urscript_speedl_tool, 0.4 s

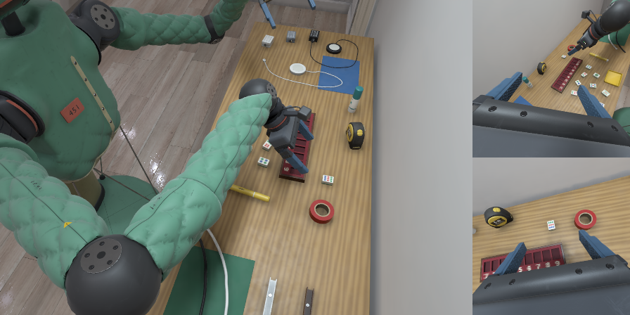R 184 698 564, 63 76 -16, -25 0 -97, 104. L 161 518 920, 40 51 -76, -91 36 -23, 110. Camera 808, 0 79 62, 100 0 0

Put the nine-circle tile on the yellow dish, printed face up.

speedl(in_tool([-0.003, -0.001, 0.105, 0.00, 0.00, 0.00]), a=5) # right
rq_move(171) # right
speedl(in_tool([0.000, 0.000, 0.000, 0.00, 0.00, 0.00]), a=5) # left
rq_move(0) # left
